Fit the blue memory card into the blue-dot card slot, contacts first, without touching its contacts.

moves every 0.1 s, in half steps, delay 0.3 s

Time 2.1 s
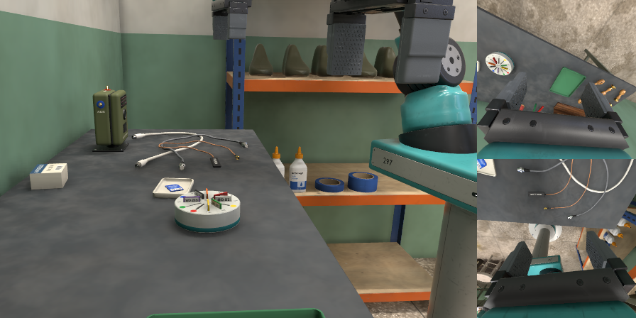C515 R494491492500600500464500593094 L533504353500600501535500406094

hold
L496504507501496501500
L488508519506490502460
L475518540514478505460
L461526562523464507460
L448534580529452507466
L439538593533444508500
L434540599536440505500
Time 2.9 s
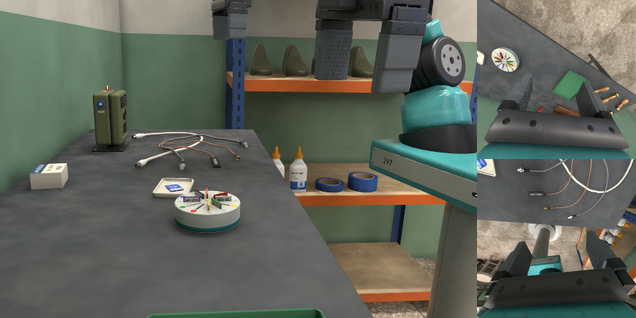C515 R494491492500600500464500593094 L529507359497600508547509412072

L434538599538438502500
L432540598538438499500
L431538596538436496500
L433536590538438494500
L436534585536442492500
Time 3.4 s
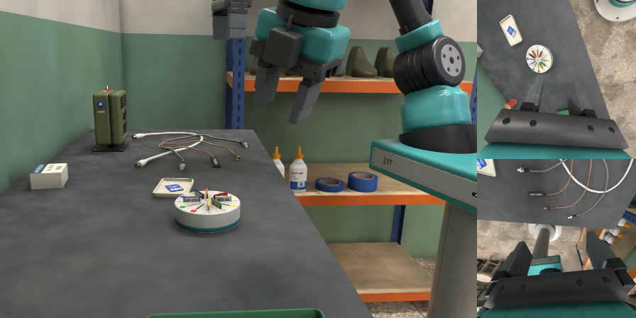C515 R494491492500600500464500593094 L512517385481593533584533456042

L436534585538442491500
L433536588539438486500
L433538585539438484500
L431540583539440484500
L435544570535448485500
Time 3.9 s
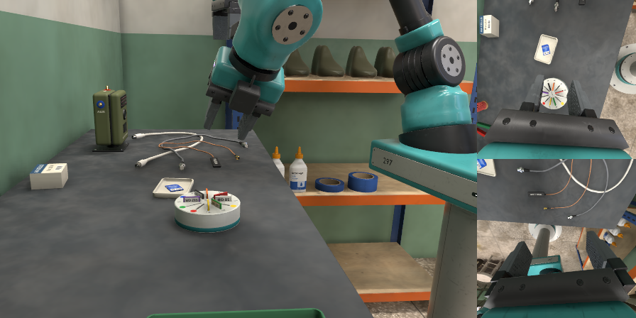C515 R494491492500600500464500593094 L494527409465581547593529521042

L444548552528458487500
L452548530518472492500
L462546512508486497500
L473538500504494498500
L481524497
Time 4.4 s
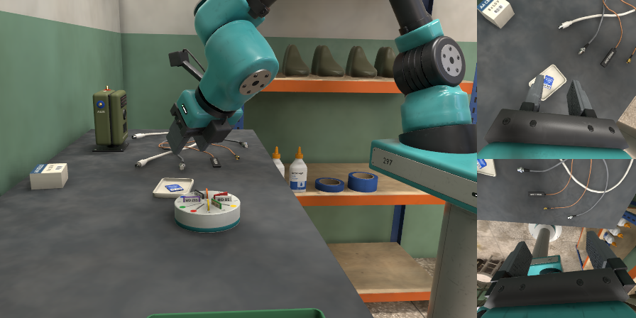C515 R494491492500600500464500593094 L477539427452572550574502567042

L490512496
L497504497
hold
hold
L500502500500500500488
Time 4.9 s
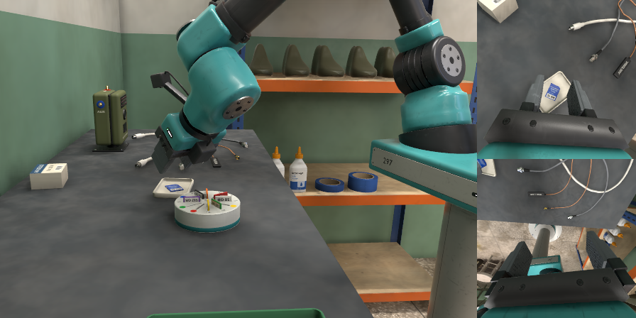C515 R494491492500600500464500593094 L471547427451571550571500571042

L500504500500502500500
L500510500500504500500
L500518500500506500500
L500524500500508500500
L500524500499508501500
L499522501500506500500
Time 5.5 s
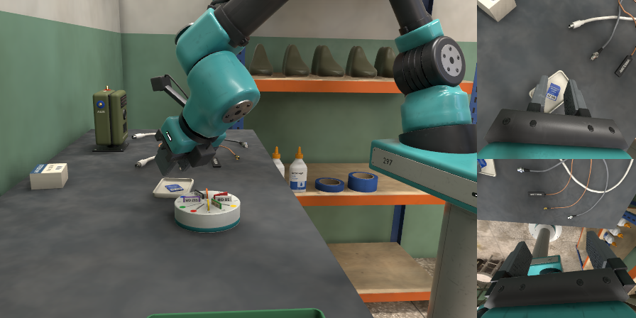C515 R494491492500600500464500593094 L471548428452571551572500569030

L499518501
L500514500
L500508500
L500506500
hold
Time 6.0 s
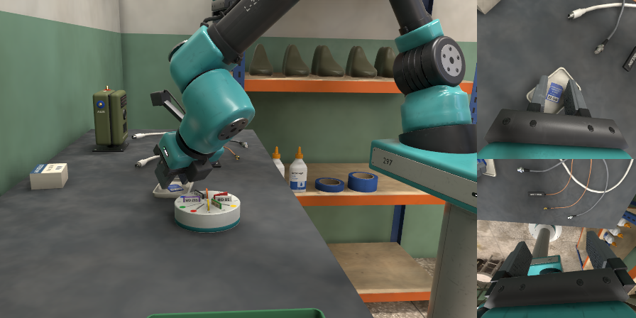C515 R494491492500600500464500593094 L471554428454571554576500565030

hold
L500504500500500500497
hold
L500504500500500500497
hold
L500504500500500500497
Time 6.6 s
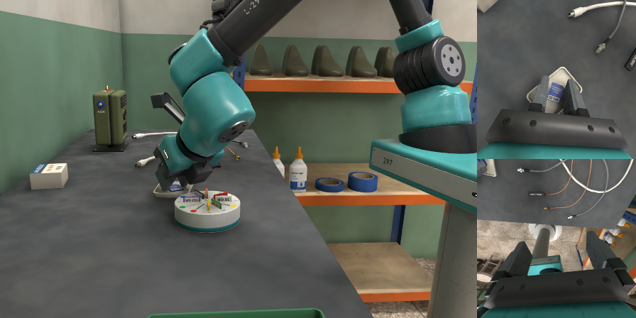C515 R494491492500600500464500593094 L471555428454571554576500565028

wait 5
L500502500
L500502500500502500500
L501500501500510500500
L502500504500518500500
L503500508500528500500
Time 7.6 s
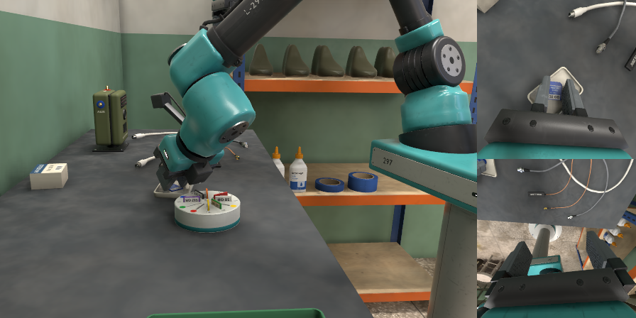C515 R494491492500600500464500593094 L471555428454571554576500565024

L503500508499536499500
L502500510499540499500
L502500510500540500500
L503500508500538500500
L503500508500540500500
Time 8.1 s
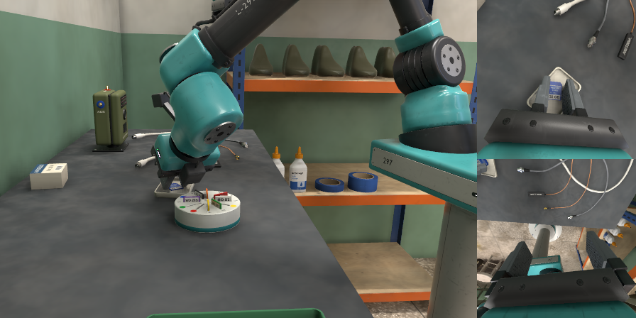C515 R494491492500600500464500593094 L472555429466571562587500548024

L505500510500538500500
L505500507500534500500
L502500504500526500500
L500500503500518500504
L500500503
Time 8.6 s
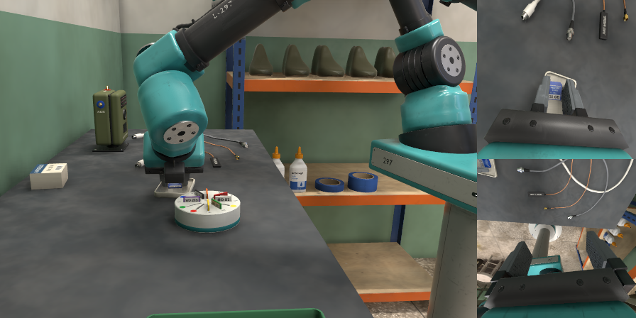C515 R494491492500600500464500593094 L473555432491571570599500513024

hold
hold
L500500500501500499500
L500500497506500500500
L500500494513500501500
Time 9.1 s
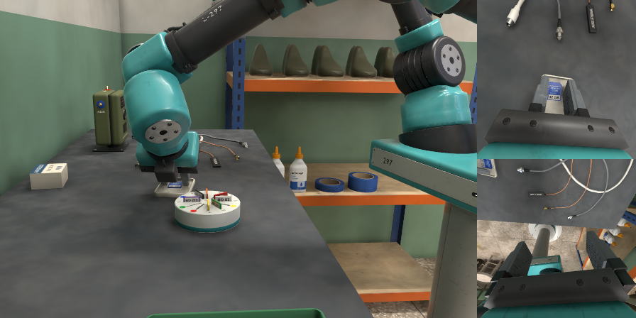C515 R494491492500600500464500593094 L473555432501571571600500498028

L499498492524500500500
L499498489531500498500
L499498489528500498500
L499500492521500500500
hold
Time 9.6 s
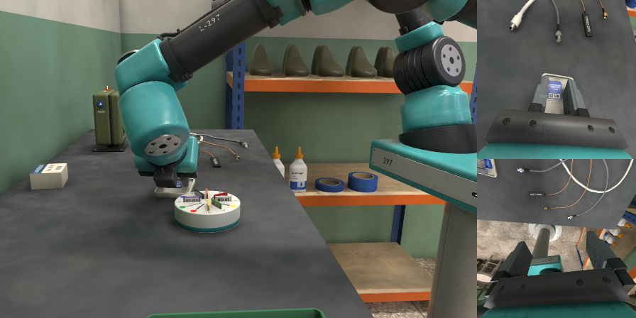C515 R494491492500600500464500593094 L473554431501561579600500498028

L501502499503500500497
hold
L500504500
L500504500500500500497
hold
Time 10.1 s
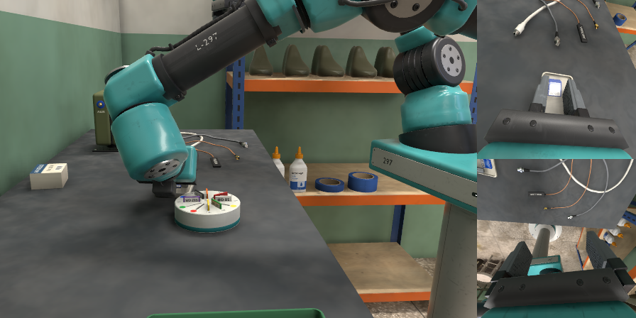C515 R494491492500600500464500593094 L473554430502550587600500498025

hold
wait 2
L500494500
L500484500
L500470500
L500460500500504503500
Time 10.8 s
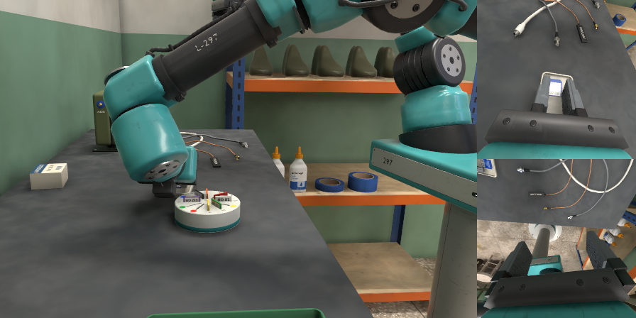C515 R494491492500600500464500593094 L473554430502550587600500498024

L502454494498510511500
L504456490496516523500
L506470484495526536500
L507482480494534546500
L510490474493542553500
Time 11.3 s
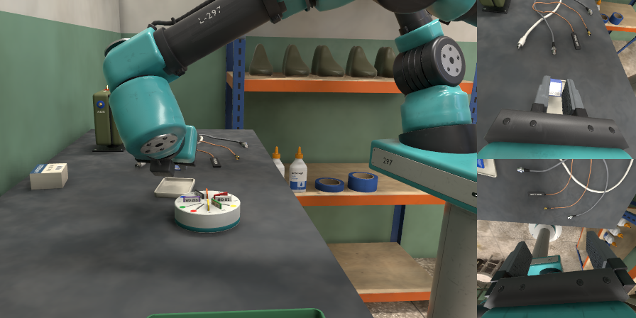C515 R494491492500600500464500593094 L473544429503551586600506493024

L513492474494546558500
L511494472494548561500
L510494471494550558500
L508496473495550554500
L508494473496548553500
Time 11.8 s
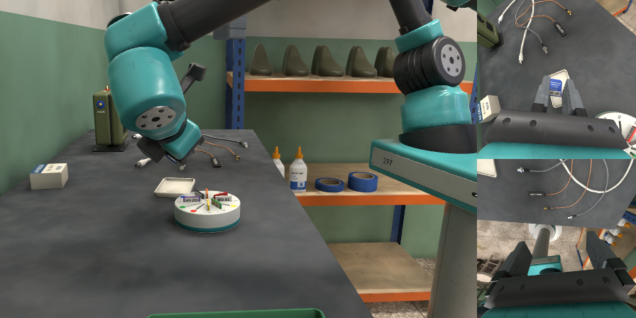C515 R494491492500600500464500593094 L476540422507558581576549458024

L510494471496550553500
L510496471496554553500
L508496473496554550500
L508496473497554548500
L508494473499554547500
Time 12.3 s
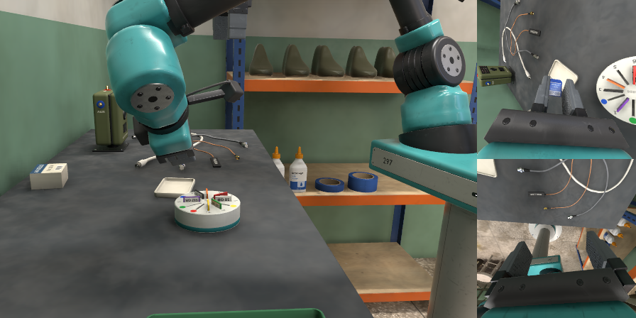C515 R494491492500600500464500593094 L478539414511567573515572432024

L507494471499556547500
L505494470499560547500
L505494470499562547500
L505494473500560543500
L506494476500558540500
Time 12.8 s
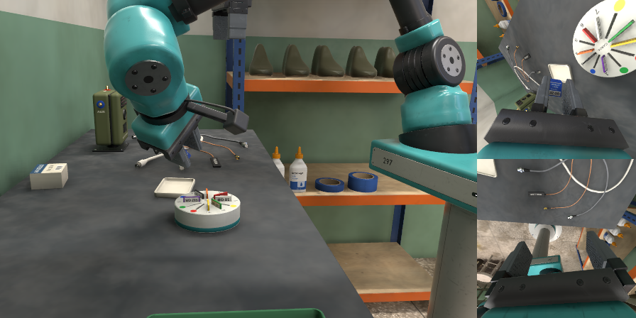C515 R494491492500600500464500593094 L480537407515575565448562441024

L506496476500560540500
L505494473500562540500
L505492473501564538500
L505494473501564535500
L503502479502554528500
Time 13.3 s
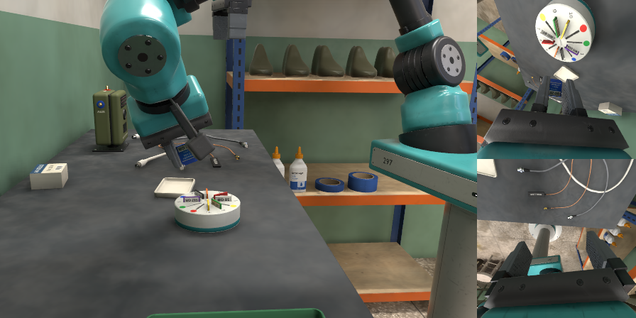C515 R494491492500600500464500593094 L482536399518582555406530485024

L503508484501542523500
L504520490501528514500
L502530494501516508500
L500534497
L499528499
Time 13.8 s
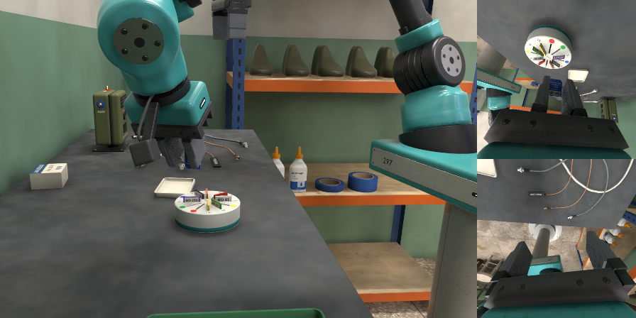C515 R494491492500600500464500593094 L483536393519586547406503534024

L500520500
L500514500
hold
hold
hold
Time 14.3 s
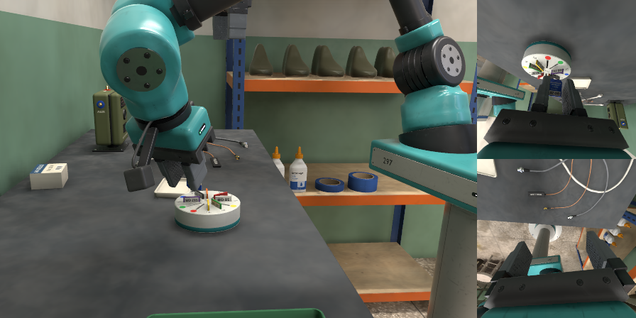C515 R494491492500600500464500593094 L484543393520587546408501538024

L499502504500502500500
L498506506
L498510506503502500500
L497510503
L499508501
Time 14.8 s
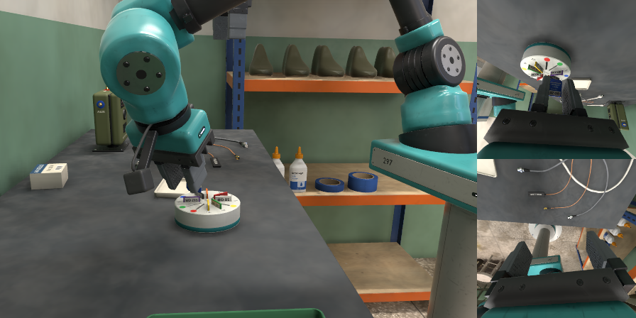C515 R494491492500600500464500593094 L483545393520587546408501539024

L499506501
L500504500
hold
hold
hold
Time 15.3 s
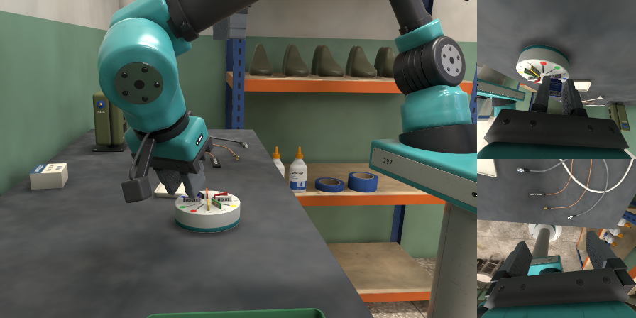C515 R494491492500600500464500593094 L483547394520586547408500540024

L501502501
L501504501
L500506500
L500506500
L500506500
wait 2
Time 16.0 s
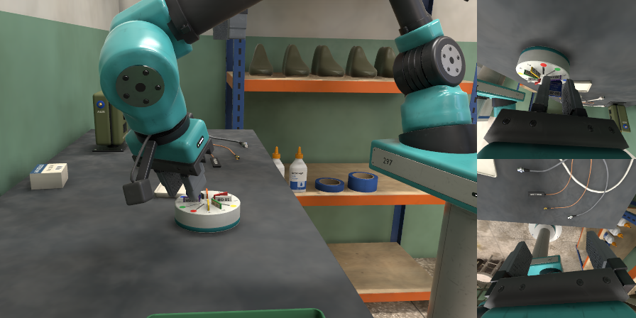C515 R494491492500600500464500593094 L483547394520586547408500540024

L500500500
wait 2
L500502500500500500496
L501502499500500500509
L501504499495500503500
L501504499488500505500
L499500499479500508500
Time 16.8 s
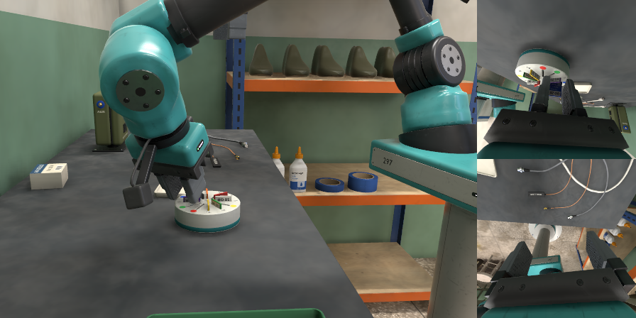C515 R494491492500600500464500593094 L483548394520586547408500540023

L499496499474500511500
L499494499472500513500
L500496497472500513500
L500494497470500513500
L499494499470500513500
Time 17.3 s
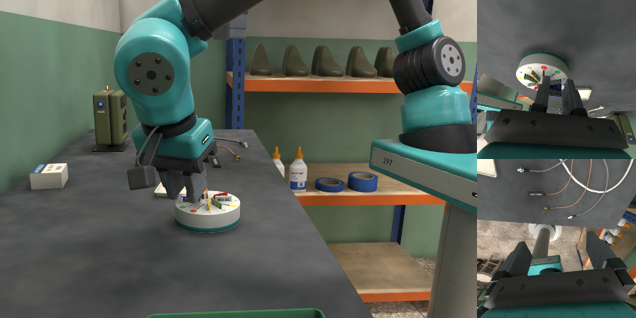C515 R494491492500600500464500593094 L483549393514594532408500540024

L499494501471500512500
L500496500474500511500
L500500500485500508500
L500504500495500503500
L500510500
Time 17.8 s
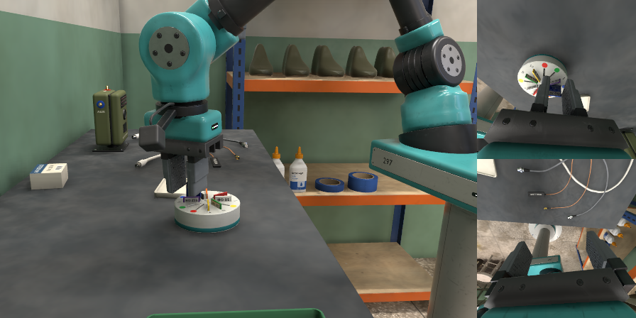C515 R494491492500600500464500593094 L483547393503600505408501540024

L500514500
L500514500
L500510500
L500506500
hold
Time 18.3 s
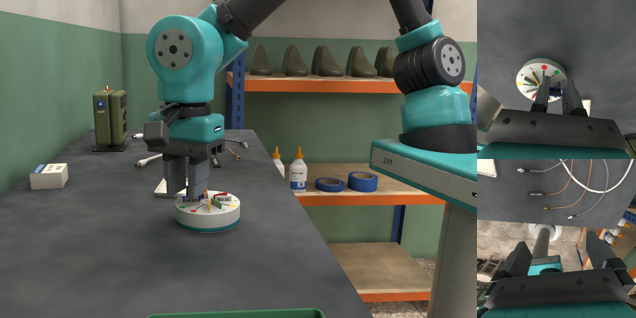C515 R494491492500600500464500593094 L483549393500600500408500540024

hold
hold
L500500500500500500510
L500500500500500500504
hold
L500500500500500500497
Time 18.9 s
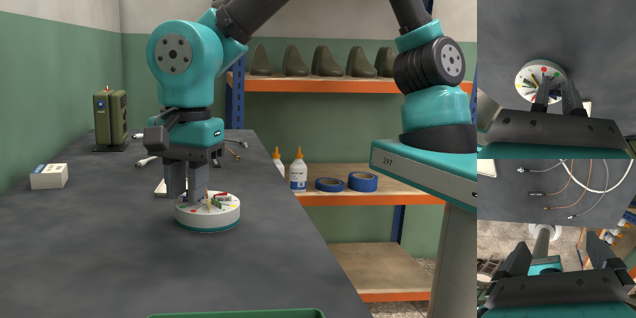C515 R494491492500600500464500593094 L483550393500600500408500540025

hold
hold
L503500500499500499497
L507498501498500496500
L509496502498500493500
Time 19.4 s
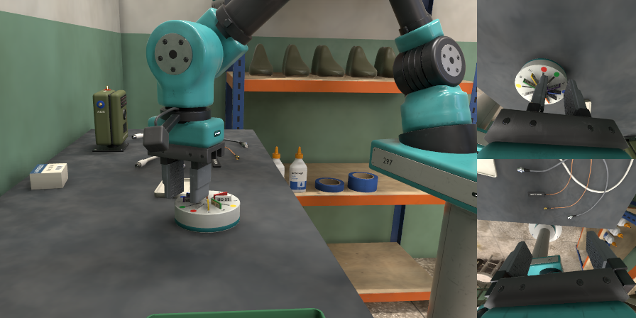C515 R494491492500600500464500593094 L483550393500600500408500540031

L507498501498500493500
L506502500497500495500
L503504500
hold
hold
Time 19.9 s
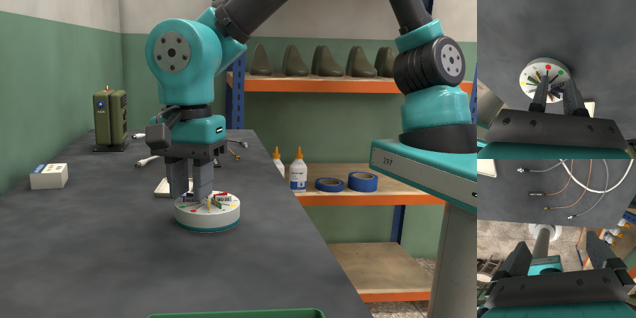C515 R494491492500600500464500593094 L485549393505600498408505540028

L501496499
L501488499
L504478501
L509472502500500500540
L514464502500500500540
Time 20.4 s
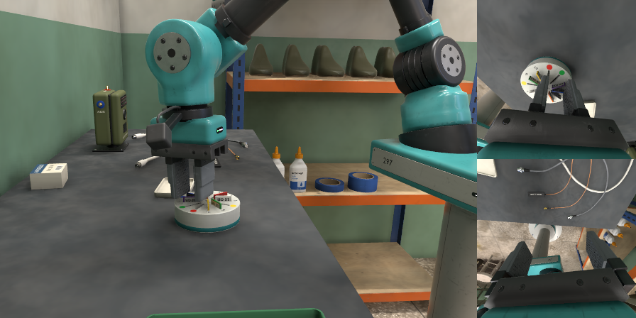C515 R494491492500600500464500593094 L485549393506600498408506540028

L519460503500500500540
L527460505500500500540
L530458505500500500540
L533458505501500499538
L533460505
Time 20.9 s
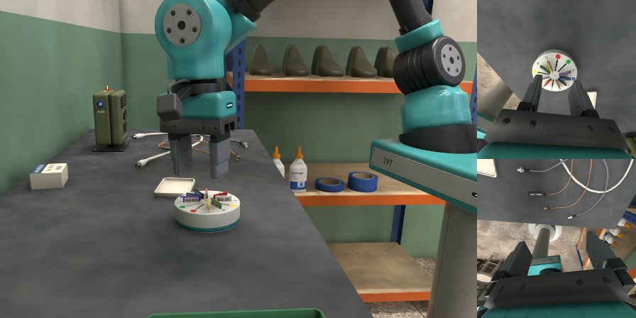C515 R494491492500600500464500593094 L489540394506600498408506540052

L530460505
L530462505
L527466505
L521470503
L517478502
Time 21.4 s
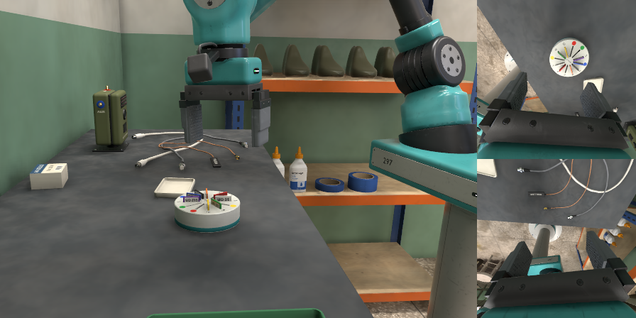C515 R494491492500600500464500593094 L497529395506600498408506540094

L510488501
L504494501
hold
hold
hold
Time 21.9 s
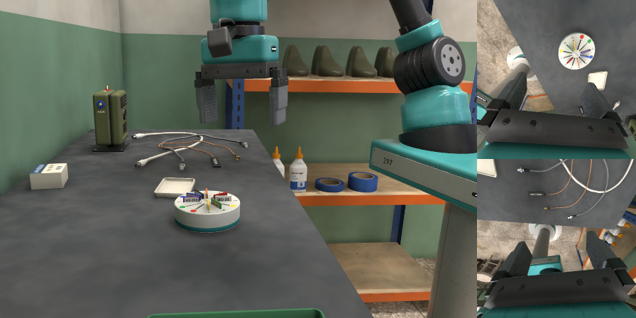C515 R494491492500600500464500593094 L502523396506600498408506540094

hold
hold
hold
hold
hold
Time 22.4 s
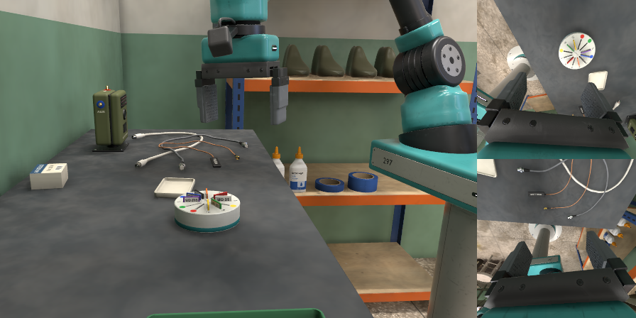C515 R494491492500600500464500593094 L502522396506600498408506540094

hold
hold
hold
hold
hold
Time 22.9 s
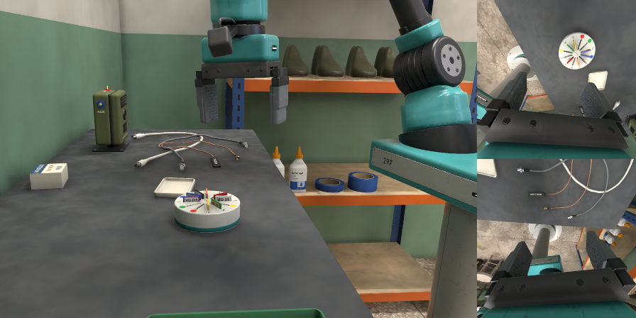C515 R494491492500600500464500593094 L502522396506600498408506540094

done
